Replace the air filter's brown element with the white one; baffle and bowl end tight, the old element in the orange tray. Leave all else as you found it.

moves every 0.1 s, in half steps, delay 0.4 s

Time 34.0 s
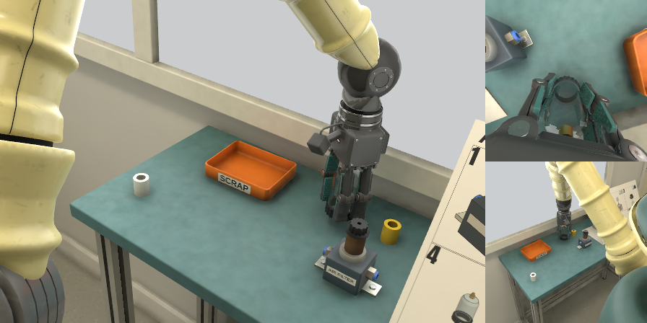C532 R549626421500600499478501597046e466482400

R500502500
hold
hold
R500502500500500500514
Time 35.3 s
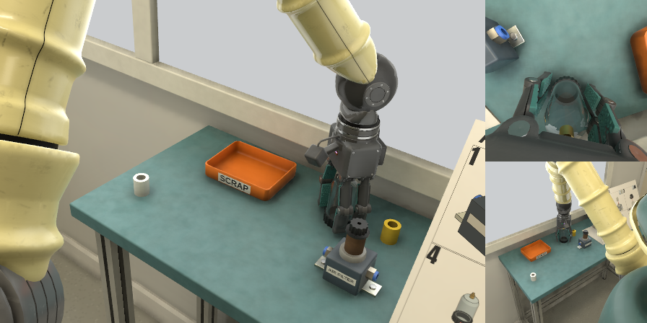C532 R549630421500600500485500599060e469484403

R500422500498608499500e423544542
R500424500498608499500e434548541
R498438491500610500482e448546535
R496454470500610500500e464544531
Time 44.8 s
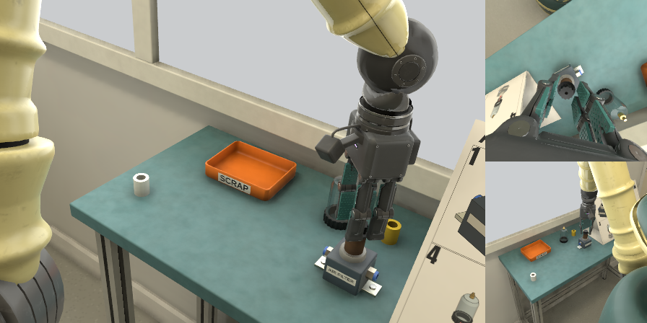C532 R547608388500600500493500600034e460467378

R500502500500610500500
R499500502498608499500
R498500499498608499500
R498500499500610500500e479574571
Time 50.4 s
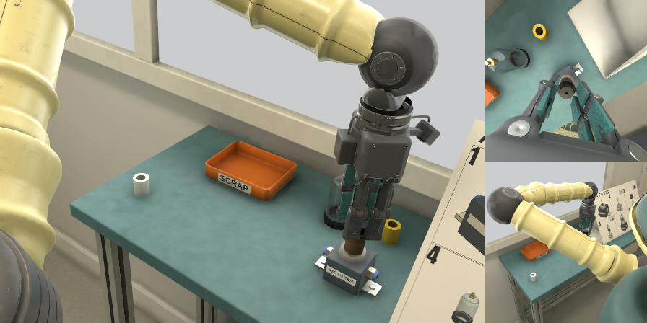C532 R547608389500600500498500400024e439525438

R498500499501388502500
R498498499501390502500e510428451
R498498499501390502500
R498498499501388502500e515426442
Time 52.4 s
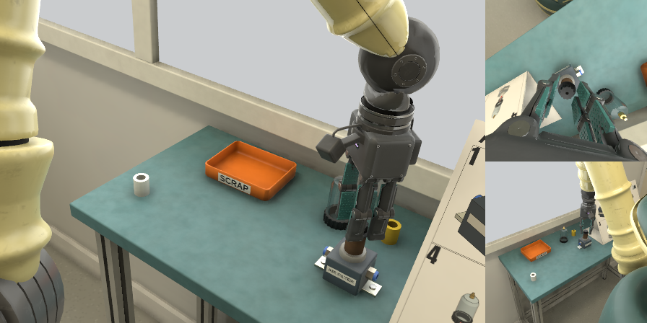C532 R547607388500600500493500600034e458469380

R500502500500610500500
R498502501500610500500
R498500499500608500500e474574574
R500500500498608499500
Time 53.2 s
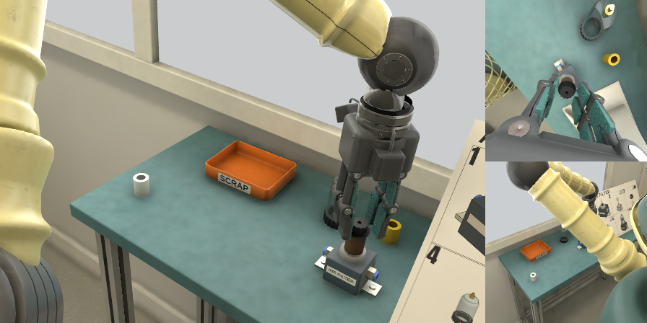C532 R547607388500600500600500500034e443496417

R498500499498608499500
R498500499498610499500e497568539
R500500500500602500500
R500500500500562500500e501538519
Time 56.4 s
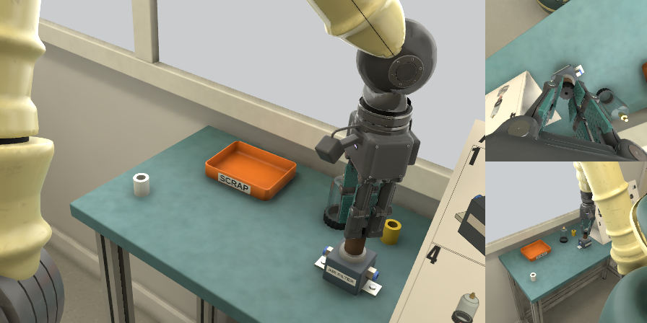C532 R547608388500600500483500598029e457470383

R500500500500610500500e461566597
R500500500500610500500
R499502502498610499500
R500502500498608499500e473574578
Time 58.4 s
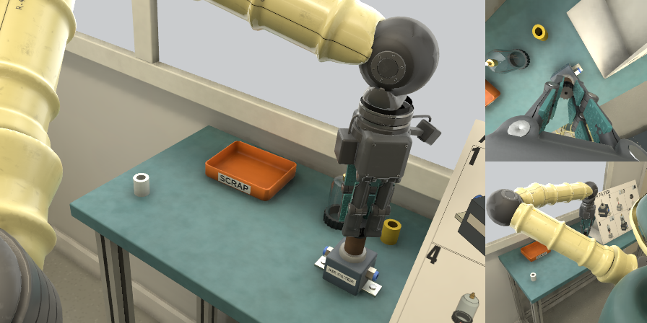C532 R547607389500600500508500400019e440527439

R499498498501388502500
R498498499501390502500e512426445
R497498497501390502500
R497498497501390502500e519426435
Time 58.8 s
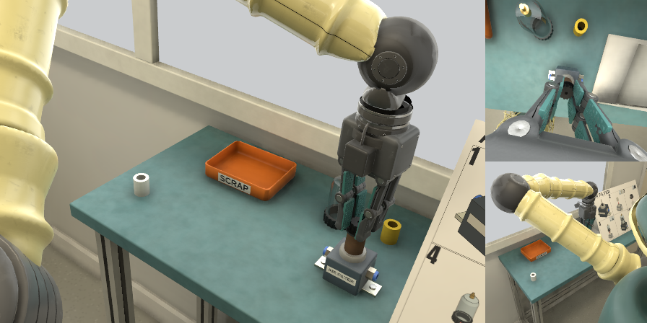C532 R547607389500600500578500437019e440514431

R499498498501390502500
R497498497499390502500e526426424
R497498497499388502500e530428419
R497498497501388502500
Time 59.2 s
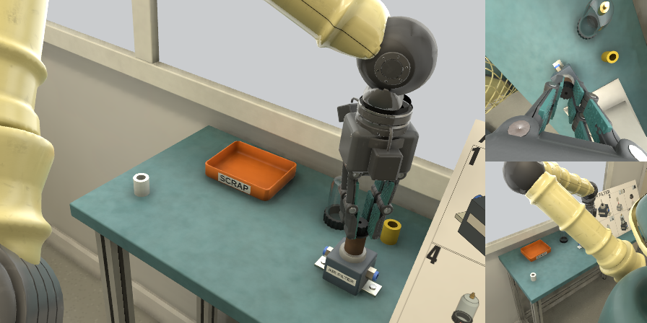C532 R547607389500600500599500515019e442499420

R497498497501390502500e540434407
R499496498499390502500
R499496498499398502515
hold
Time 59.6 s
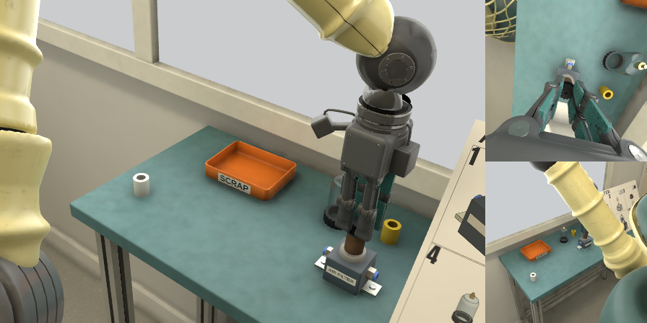C532 R547607389501600500555500584019e447483404

R499496498501504502500
R497498503500558500500e476528553
R498500501500594500500
R498502501500608500500e459562596
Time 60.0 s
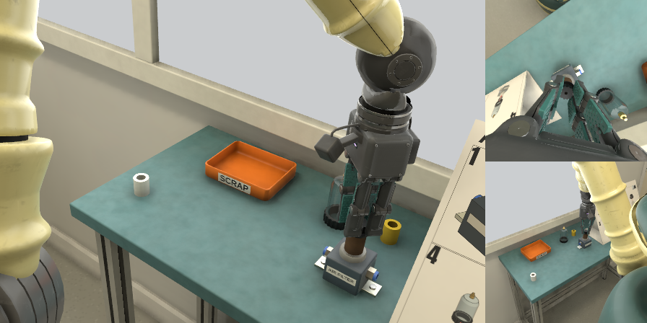C532 R547607388500600500483500599023e456471384

R501502498500610500500
R500500500500610500500e468572589
R500500500500608500500
R498502501500608500500
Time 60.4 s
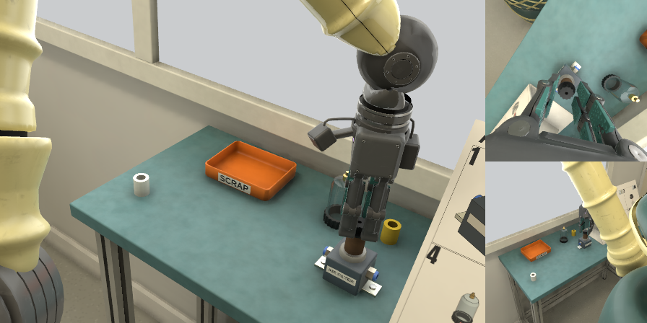C532 R547607388500600500532500595034e452475392

R498502499500610500500e479576571
R500500500500610500500
R500500500498610499500e487576559
R501500498500608500500e493574554
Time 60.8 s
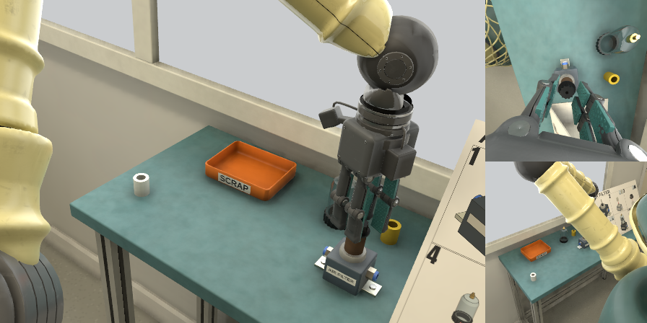C532 R547607388500600500591500540034e445490412

R501500498500608500500
R500500500500610500500e498568543
R498500499500610500500
R498502499500610500500e500568537
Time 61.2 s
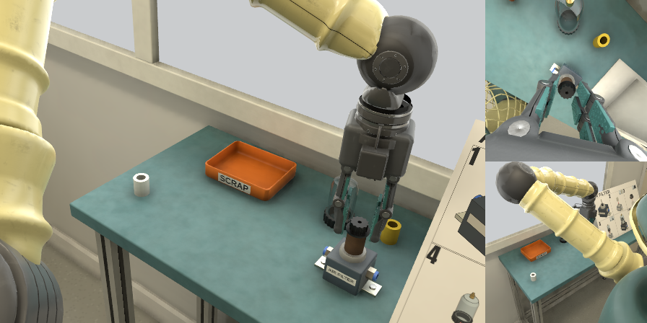C532 R547607388500600500591500459034e440506426

R500500500500602500500
R500500500500564500500
hold
hold
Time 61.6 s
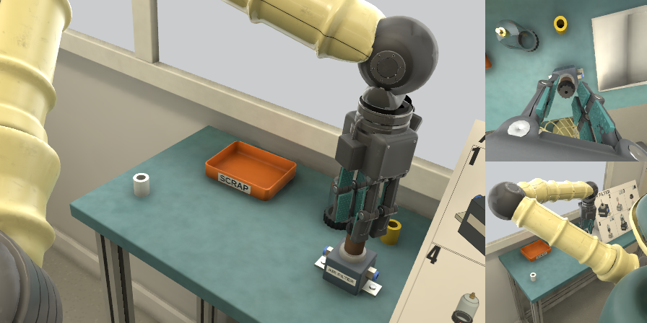C532 R547607389500600500531500405034e439521435

hold
R500502500499488502466e502502501
R500502500500472500500
R500502500500438500500
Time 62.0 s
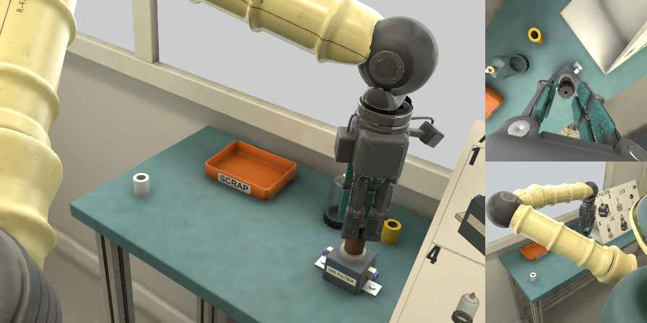C532 R547607389500600501493501400034e439529440

R499498498500406500500e500446473
R499498498500392500500
R498498499500390500500e504432459
R498498499502390501500
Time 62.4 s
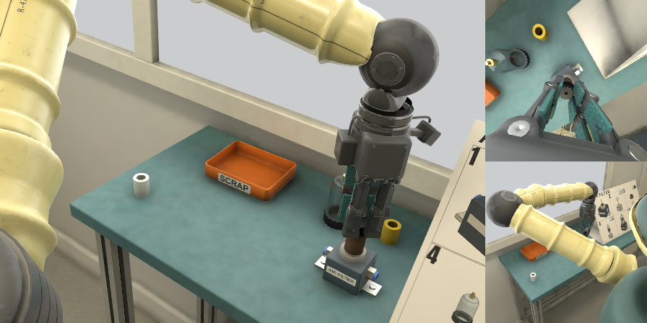C532 R547608389500600500509500400020e440529439

R498498499501390502500e508428452
R499498498501390502500
R496498499501390502500e512428443
R497498497501390502500
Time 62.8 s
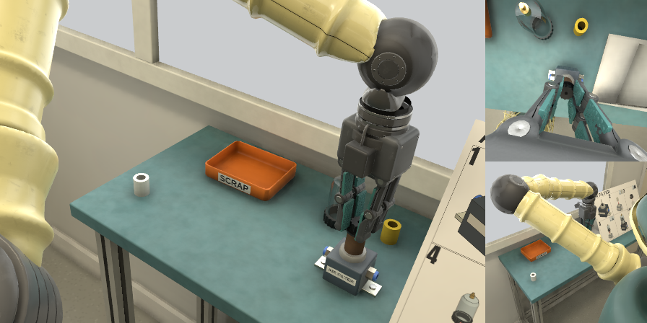C532 R547608389500600500578500437020e440516432

R497498497499390502500e522424431
R497498497499390502500e526426426
R497496497501390502500e529428421
R497496497501390502500
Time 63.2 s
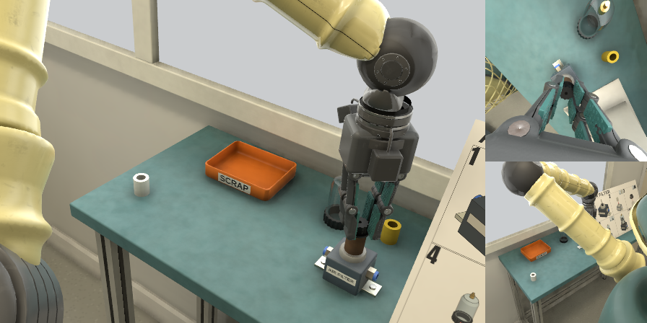C532 R547608388500600500599500515020e442500421

R497496497499390502500
R497496497499388502500e540438405
R497496497499398502514
R497496497499448502500
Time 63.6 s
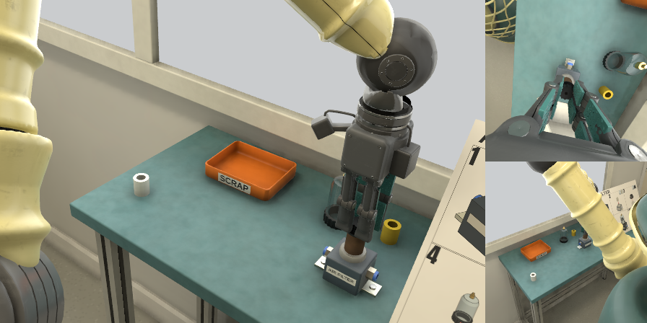C532 R547608388501600500555500584020e447485405

R497496497499506502500
R498500501500558500500
R499500502500594500500e463550585
R500500500500608500500
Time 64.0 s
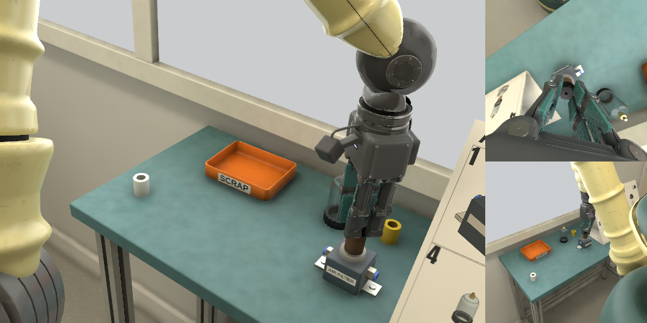C532 R547608388500600500483500598028e455471386

R500500500500610500500
R500502500500610500500e471572585
R500502500500608500500
R498502501500608500500e476576574
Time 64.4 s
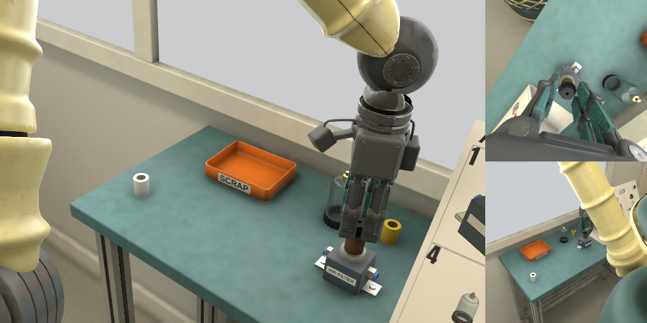C532 R547607388500600500532500595034e451476394

R498500499500608500500
R498500499500610500500e483576564
R501500498500610500500
R500502500498610499500e493572552
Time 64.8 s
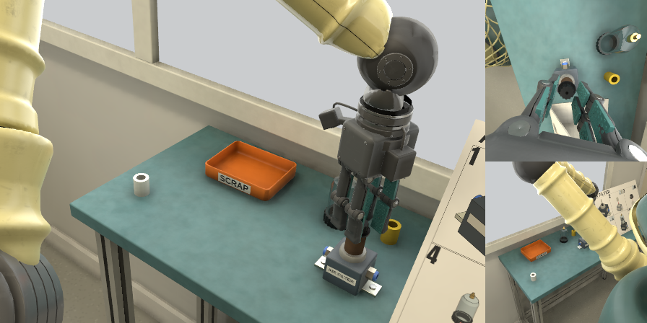C532 R547607388500600500591500540034e444491413

R500500500500610500500e494572548
R500500500500608500500
R500500500500608500500e500568537
R498500499500610500500
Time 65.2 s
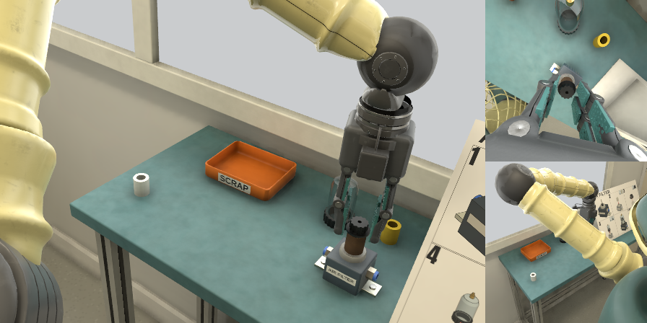C532 R547607388500600500591500459034e440508427

R498502499500602500466e501562532
R501500498500560500500
R500500500500510500500
R499498498499456502500
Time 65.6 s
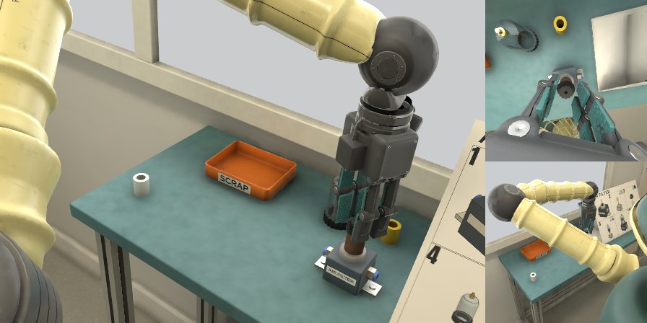C532 R547607388500600500531500405034e439523436

R499498498499416502500e501450475
R499498498500398500500
R499498498500394500500e500438465
R499498498502396501500
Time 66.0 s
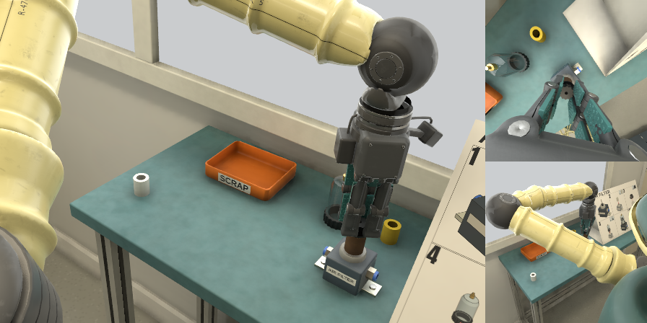C532 R547607389500600500501500400020e439531440

R499498498500396500500e506434458
R499498498500396500500e506436458
R498498499499396502500
R498496499499396502500e512430445
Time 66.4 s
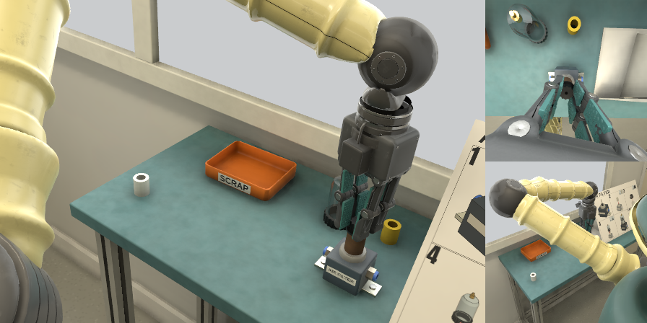C532 R547607389500600500569500427020e440519434

R499496498501394502500e515432442
R497496497501396502500
R497496497501396502500
R496496499501396502500e526430426
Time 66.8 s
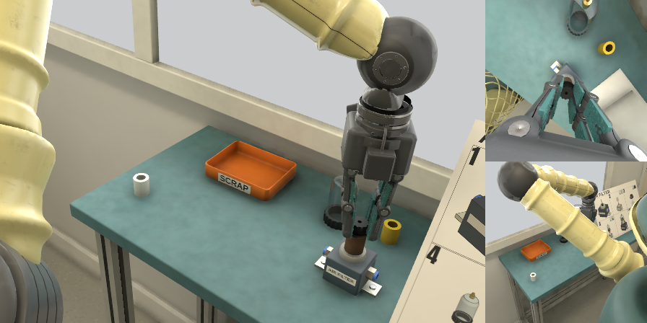C532 R547607388500600499600500496020e441505425

R496496499499396502500
R496496499499396502500
R497496497501400502500e535438416
R497494497501424502500
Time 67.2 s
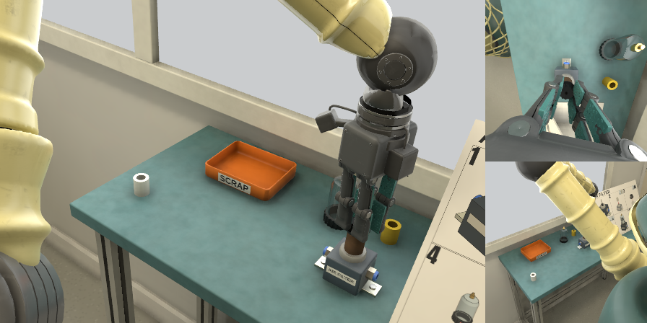C532 R547608388501600500573500568020e445490411

R496492499499448502500
R496490499498458499500
R496492499500464500500
R498494499500478500500
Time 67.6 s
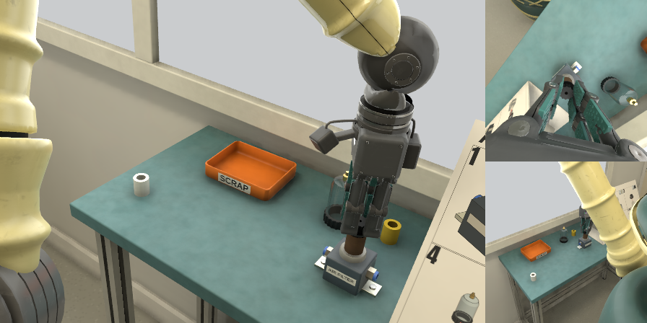C532 R547607388500600501508499600020e451476394

hold
hold
hold
R501496498
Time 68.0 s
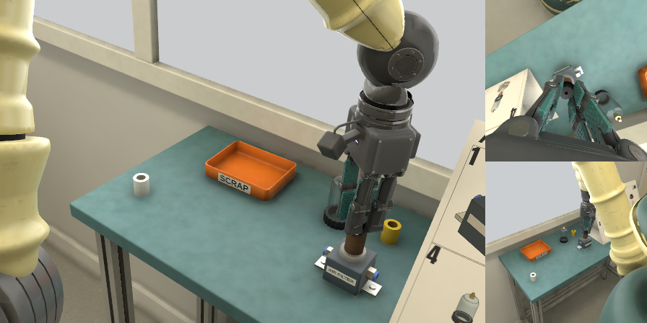C532 R547606388500600500479500598020e454471385

R500490500
R500484500
R495482503
R477488522
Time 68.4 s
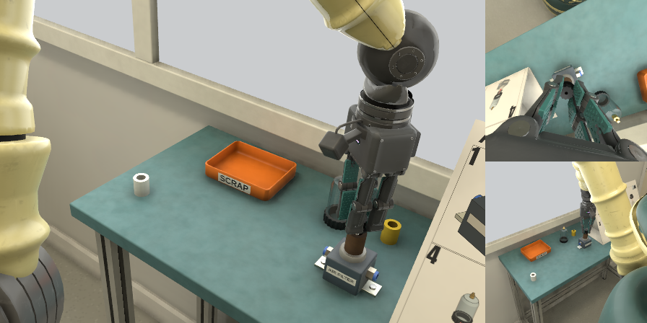C532 R547605388500600500477500597020e455470384

R457500546
R446526557e458518529
R443552560e473522536
R446572555e494522536
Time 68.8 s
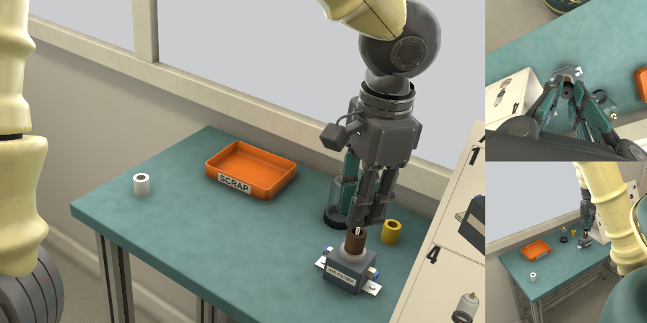C532 R546602389500600500478500597020e453470383

R450580550e508522536
R462578539e522520533
R474570526e532518526
R486552513e531512515
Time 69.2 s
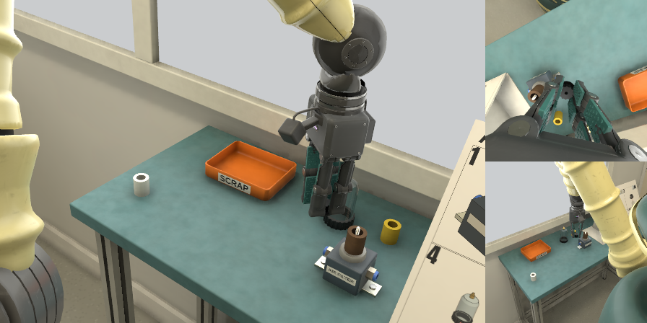C532 R535610401500600499478501597020e444473389

R494532505e525506507
R498516501e518502503
R498510499e512502501
R501506498e508502502
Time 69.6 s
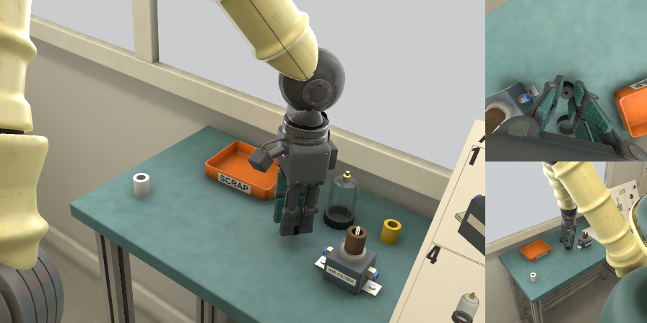C532 R527626409500600499477501597020e447478398

Re506500502
R500500500
hold
hold
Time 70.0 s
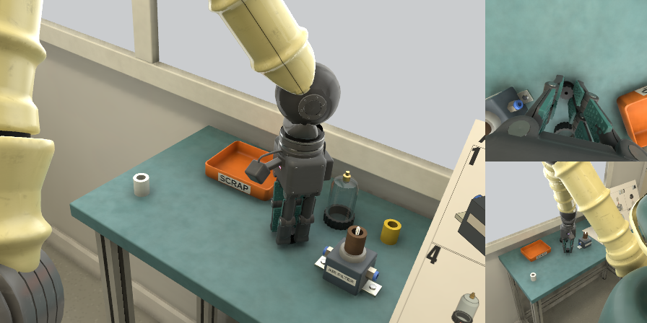C532 R527630409500600500478500597020e451480399

R500500500500500500514
hold
hold
hold
hold
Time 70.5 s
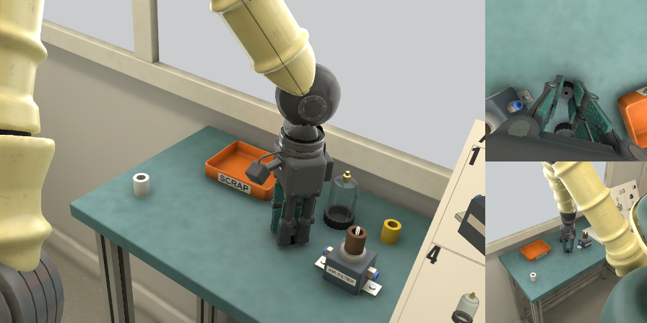C532 R527630409500600500478500597020e451479399

R501492498
R501484498500500500512
R498476499
R498470499
R506452493e468490482
